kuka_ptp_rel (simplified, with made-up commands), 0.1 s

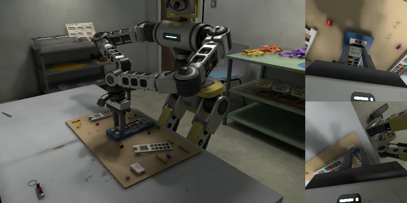R joints 78 52 -109 134 -116 76 17, 276 -170 754, 0 0 -100, -94 35 0, 23. L joints 70 21 -84 89 -109 88 70, 445 51 768, 0 0 -100, 4 -100 -1, 37. Torso joints 338. Base. Camera 895 872 1250, -56 -74 -38, -79 61 -2

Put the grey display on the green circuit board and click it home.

R: PTP_REL {A1 -0.27, A2 -0.10, A3 -0.13, A4 -0.21, A5 -0.33, A6 -0.17, A7 0.01}
L: GRIP(25.9)
